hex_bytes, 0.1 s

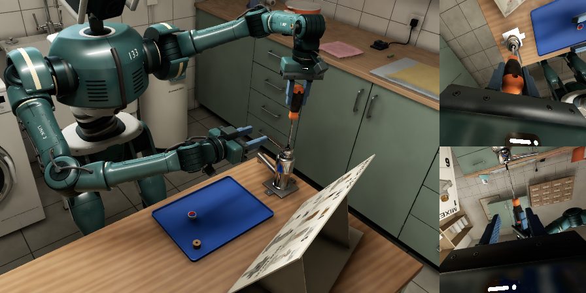R 124 565 867, 79 6 60, -61 0 80, 50. L 241 505 965, -1 100 -1, -100 -1 -10, 32. Base. Camera 821, 3 57 82, 100 -5 0

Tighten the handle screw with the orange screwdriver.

8008008008008008008CA7FC80D804800800548BF9800800800
